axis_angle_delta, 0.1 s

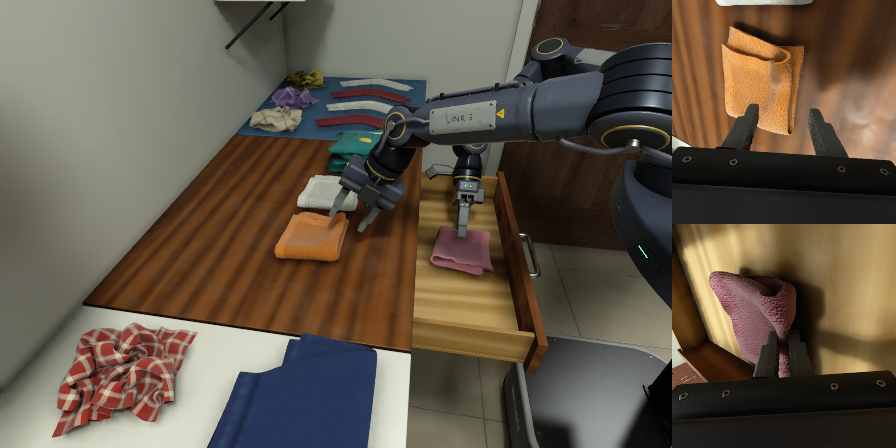R 478 -98 724, 0 67 -74, 0 -74 -67, 10. L 721 85 872, 47 0 -88, -88 -1 -47, 54. Base. Camera 598 720 1349, 18 -77 -61, -98 -21 -3

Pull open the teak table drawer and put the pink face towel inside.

right position: 0.0 -0.1 -0.1; rotation: -0.19 -0.83 0.53 0.1; gripper: 0.5
left position: 0.0 0.0 0.0
